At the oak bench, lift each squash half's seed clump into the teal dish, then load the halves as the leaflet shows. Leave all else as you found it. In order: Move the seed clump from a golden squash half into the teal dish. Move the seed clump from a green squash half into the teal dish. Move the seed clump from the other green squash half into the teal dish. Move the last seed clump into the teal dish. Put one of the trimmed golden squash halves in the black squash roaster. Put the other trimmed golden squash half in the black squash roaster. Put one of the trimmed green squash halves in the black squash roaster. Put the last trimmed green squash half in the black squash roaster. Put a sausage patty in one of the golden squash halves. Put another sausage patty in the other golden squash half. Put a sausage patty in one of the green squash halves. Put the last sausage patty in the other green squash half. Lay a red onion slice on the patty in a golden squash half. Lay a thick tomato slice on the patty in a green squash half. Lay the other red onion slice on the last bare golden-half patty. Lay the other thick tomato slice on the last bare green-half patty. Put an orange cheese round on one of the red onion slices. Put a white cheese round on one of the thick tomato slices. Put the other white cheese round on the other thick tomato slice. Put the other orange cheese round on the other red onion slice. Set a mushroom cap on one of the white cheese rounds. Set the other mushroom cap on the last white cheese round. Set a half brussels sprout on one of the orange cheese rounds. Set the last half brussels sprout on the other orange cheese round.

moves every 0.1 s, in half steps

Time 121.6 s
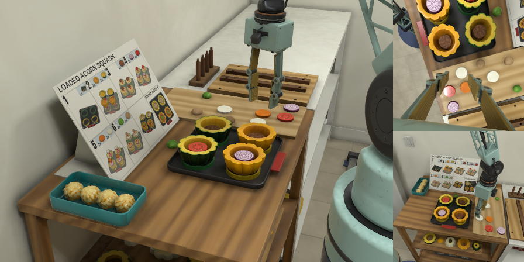C529 R553648583499600498428500570065e566463524

R579512579
R577516579
R575518578
R570522573
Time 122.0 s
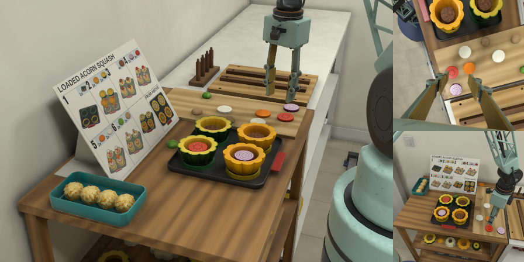C529 R569651599499600498429501570065e576470532

R563528565
R549536548
R530536531
R513530515
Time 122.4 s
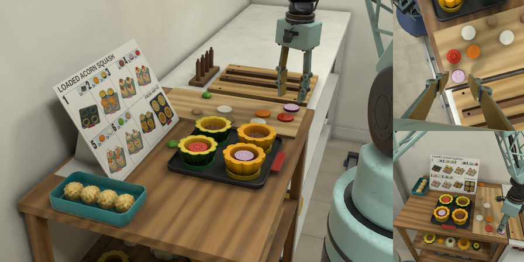C529 R580657609499600498429501570065e583479539

R503520505
hold
hold
R500500500
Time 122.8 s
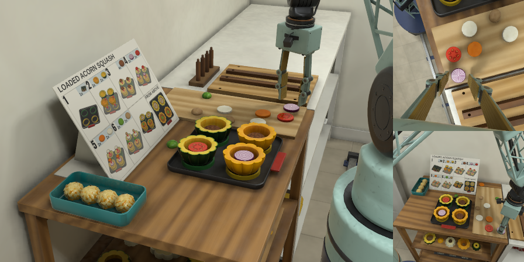C529 R580660610500600500429500570065e583480540

hold
hold
hold
R500514500
R502528500
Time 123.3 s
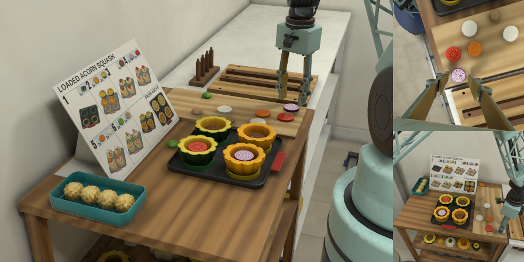C529 R580661610500600500429500570065e583481541

R504532501
R502522500
R500512500
R500508500
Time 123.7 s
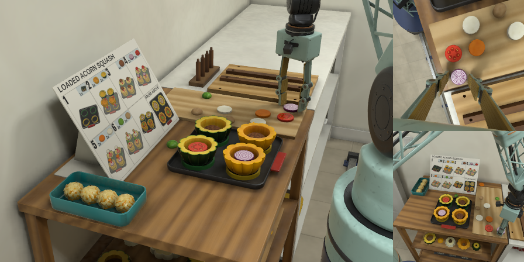C529 R580666610500600500429500570065e583484543

R500504500
hold
R500500500500500500485
R500500500
hold
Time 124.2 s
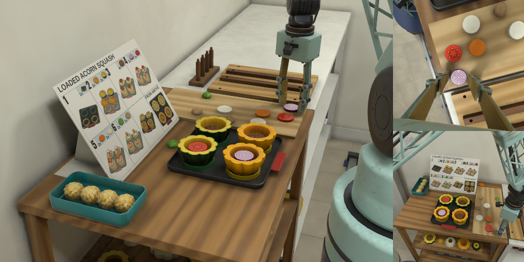C529 R581666610500600500429500570064e583485543

hold
hold
hold
hold
R500502500500500500497
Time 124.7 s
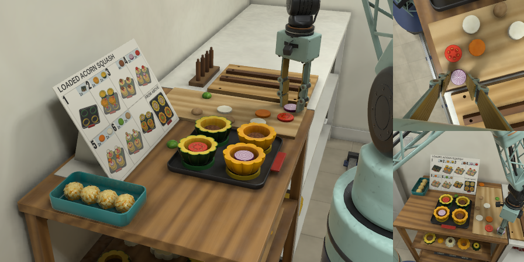C529 R580666610500600500429500570051e583485543

hold
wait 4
R498488498
R495474493
R487460477
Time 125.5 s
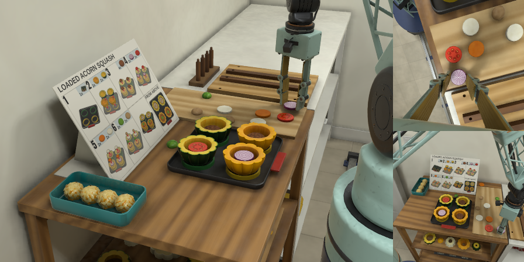C529 R580663609500600500429500570051e583483542

R476454460
R461454438
R452460420
R445468408
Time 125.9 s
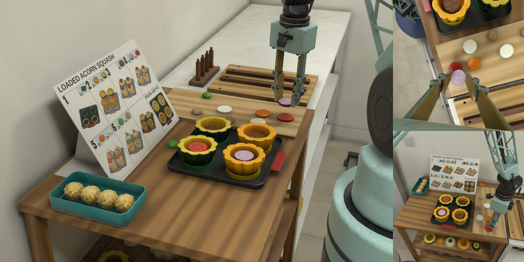C529 R572654595500600501429499570051e578471533

R445472408
R445476408
R443480407
R443484405
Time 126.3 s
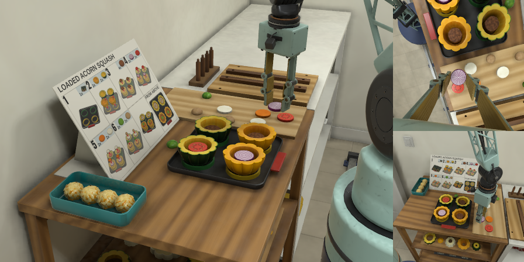C529 R560649576500600502429499570051e570461522

R443486405
R443490405
R443496407
R447506414
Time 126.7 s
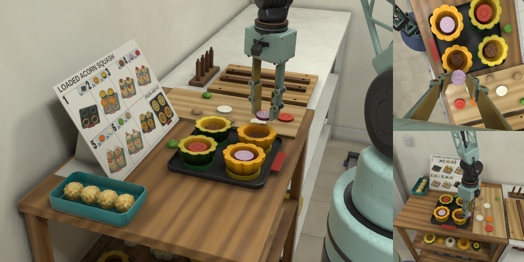C529 R549648557501600502429499570051e561455513

R457516427
R472526451
R483532474
R494528490
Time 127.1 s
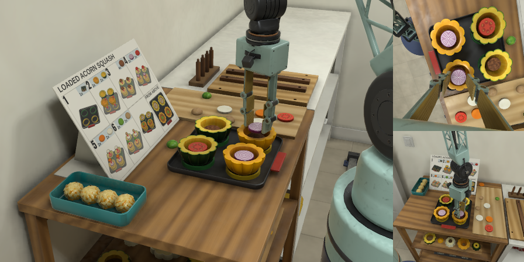C529 R543653548501600501429500570051e554456512

R499518496
R500508500
hold
hold
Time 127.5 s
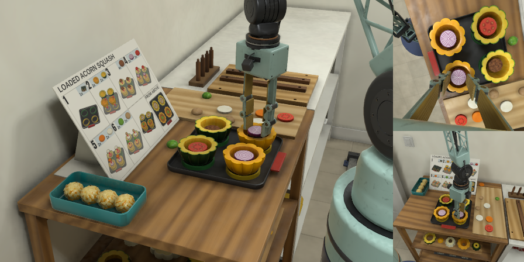C529 R543655548500600500429500570051e554457515

hold
R500500500500500500514
hold
hold
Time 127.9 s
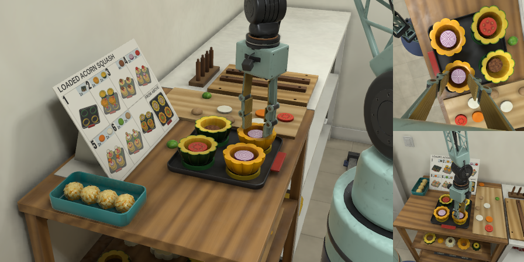C529 R543655548500600500429500570066e554457515

hold
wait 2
R505488505
R511478515
R523476534500506500500
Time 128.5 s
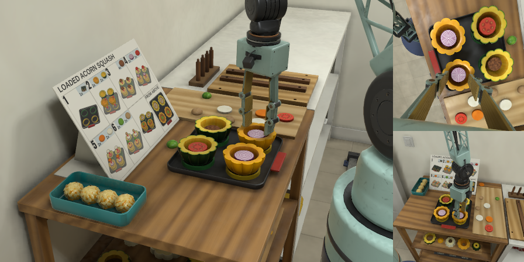C529 R544652549500600500429500570066e555456513

R535486555500512500500
R547494572500516500500
R553498582500520500500
R555504586502524500500
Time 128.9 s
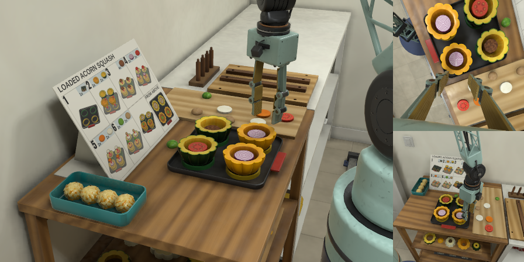C529 R553650563499600499437500577066e564458517

R555508586502524498500
R555510584502524498500
R555512584502524498500
R552518577502520498500
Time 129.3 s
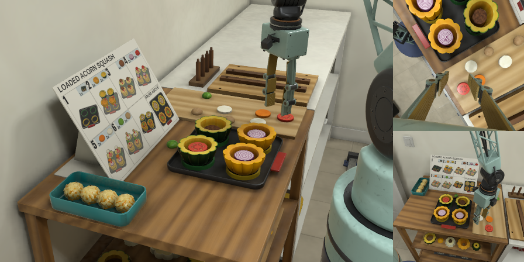C529 R564652580499600498451501587066e572464525

R546522570505516497500
R533528553505510497500
R521530533
R509526514
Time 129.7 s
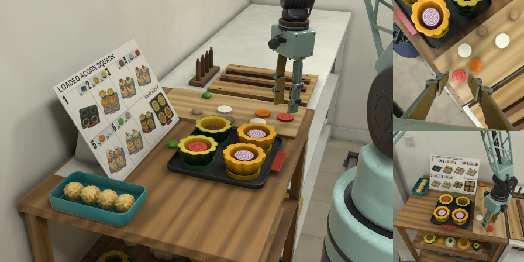C529 R571657591499600498458501591066e577471533

R503518505
R500510500
hold
hold
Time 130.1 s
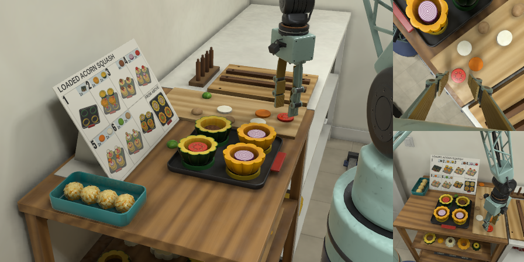C529 R572660592500600500458500591066e577473534

hold
R502514502
R503526503
R504530501
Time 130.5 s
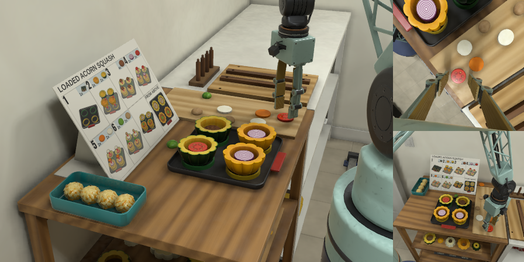C529 R572663592500600500458500591066e577475535

R502520500
R500514500
R500510500500502500500
hold
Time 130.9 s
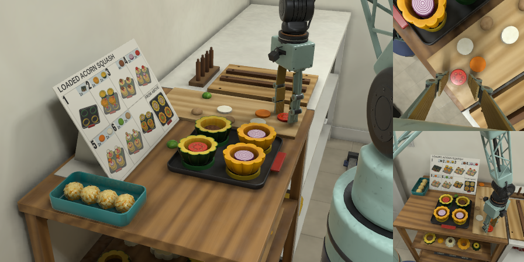C529 R572666592500600500458500591066e577477537

R500500500
R500500500500500500484
hold
R500500500
